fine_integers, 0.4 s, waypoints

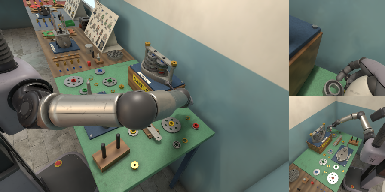R 585 -340 85, 18 42 -89, 91 -42 -2, 19, tips 14 17 91, 14 59 92, 5 38 53, -8 36 47. Base. Camera 4 -556 636, 60 45 -67, 67 -74 10
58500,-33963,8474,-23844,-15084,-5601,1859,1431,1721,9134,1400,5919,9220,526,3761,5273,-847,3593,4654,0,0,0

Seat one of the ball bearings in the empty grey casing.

58527,-33975,9676,-23845,-15086,-5605,368,1443,2423,8910,1530,5133,8894,525,3791,5346,-846,3601,4735,-12,4,-4
